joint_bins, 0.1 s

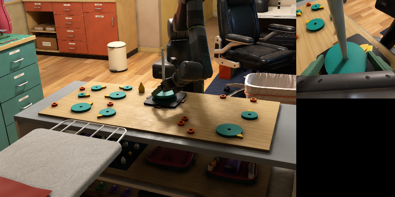R joints -29 63 77 -23 88 -19, 503 78 66, -40 -68 -62, -86 51 0, 110. Torso joints 498. Base. Camera 1922 642 662, -84 -38 -38, -40 92 -5

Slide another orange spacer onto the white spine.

128 128 127 128 130 128 255 128 128 128 128
